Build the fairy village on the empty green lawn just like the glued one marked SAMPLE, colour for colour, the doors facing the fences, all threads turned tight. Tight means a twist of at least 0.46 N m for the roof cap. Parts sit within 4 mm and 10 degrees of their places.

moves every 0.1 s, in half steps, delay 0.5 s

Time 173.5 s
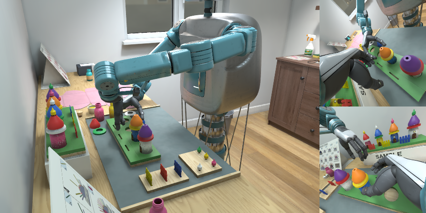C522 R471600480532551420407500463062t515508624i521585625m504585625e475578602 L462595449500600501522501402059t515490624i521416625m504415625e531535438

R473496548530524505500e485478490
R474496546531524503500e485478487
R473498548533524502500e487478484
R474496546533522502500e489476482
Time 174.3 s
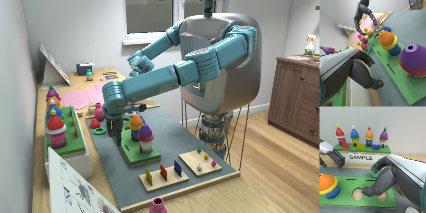C522 R459598502503582443400500494062t515508624i521585625m504585625e468569602 L460608447500600500539500408059t515490624i521416625m504415625e532541438

R471498546531524495500
R471498546529522493500e490474484
R472498545531522492500e486468486
R474498540528520492500e489470485
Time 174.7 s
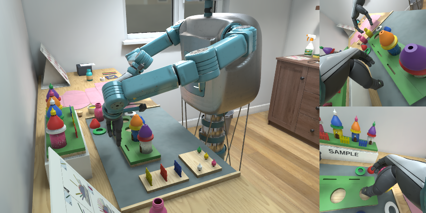C522 R453597513496593463401500511062t515508624i521585625m504585625e466565598 L460607447500600500539500408059t515490624i521416625m504415625e532541438

R478500532522516493500e492476488
R485498524515512495500e492476494
R491500513
R496500505503502500500
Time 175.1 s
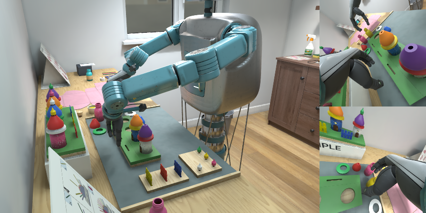C522 R447597523496599484404500527062t515508624i521585625m504585625e464560595 L460607447499600500539500408059t515490624i521416625m504415625e532541438

hold
hold
hold
hold
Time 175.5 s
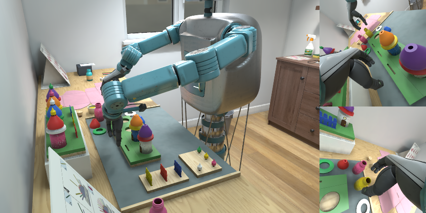C522 R443597530500600499407500537062t515508624i521585625m504585625e463556594 L460607447499600500539500408059t515490624i521416625m504415625e532541438

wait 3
R500522500e499498502
R500544500e499498502
R499560502e504510501
R499564502e508522499
R500556500
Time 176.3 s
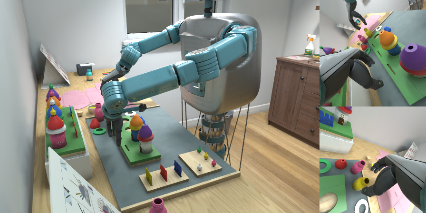C522 R443597530500600499407500538062t515508624i521585625m504585625e463556594 L460607447499600500539500408059t515490624i521416625m504415625e532541438

R500542500500498500500
R500522500 L500498500
R500508500500500500500
hold
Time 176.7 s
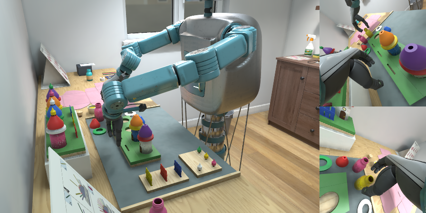C522 R443607530500600500407500538062t515508624i521585625m504585625e464558594 L460607447499600500539500408059t515490624i521416625m504415625e532540438

hold
hold
Rt500507500i500494500m500494500
Rt500513500i500489500m500489500
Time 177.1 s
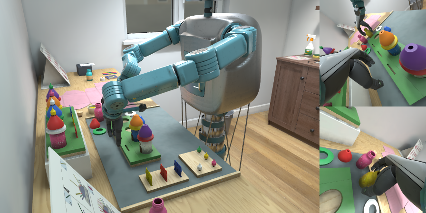C522 R443614530500600500407500537062t515508624i521585625m504585625e465560594 L460607447499600500539500408059t515490624i521416625m504415625e533540437

Rt500513500i500488500m500488500
Rt500511500i500489500m500489500
Rt500501500i500499500m500501500
Rt501512498i500494499m500498499
Rt502525493i499487496m500494497
Rt503529491i499482495m500491497
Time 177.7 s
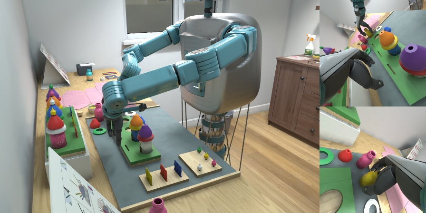C522 R443614530500600500407500537046t515516624i521577625m504577625e465560594 L460607447499600500539500408059t515490624i521416625m504415625e533540438

R501486498500498500500m500491497
R504458495500492500500t503530491i499478494m500486496
R510448482500474500500
R520462467501448498500
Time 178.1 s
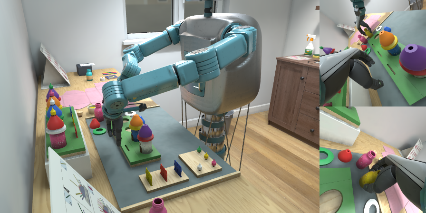C522 R443614530500600500407500537038t515520624i521573625m504575625e465560594 L460607447499600500539500408059t515490624i521416625m504415625e532540438

R528476455500430500500e488472514
R530484452500422500500t503530491i500480495m501489497e489472517
R531486451500422500500e490476515
R530486449500422500500t502528491i500481495e491480513
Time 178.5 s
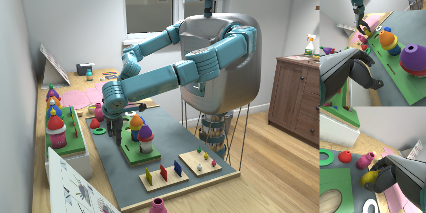C522 R443610530500600499406500535036t515522624i521573625m504574625e464559594 L460607447500600500539500408059t515490624i521416625m504415625e532540438

R530486449500420500500t502528492i499482495e492480512
R530486449498420499500t502527492e495480509
R531486451500422497500t502526492i499483495
R530486449498422499500m500489497
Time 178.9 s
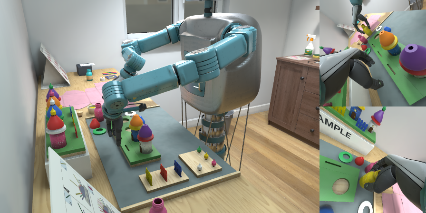C522 R449604520500600500401500484036t515521624i521572625m504573625e461552597 L460607447499600500539500408059t515490624i521416625m504415625e532540438

R530488449498420499500
R530486449500420500500
R530486449500422500500
R531486448498422499500
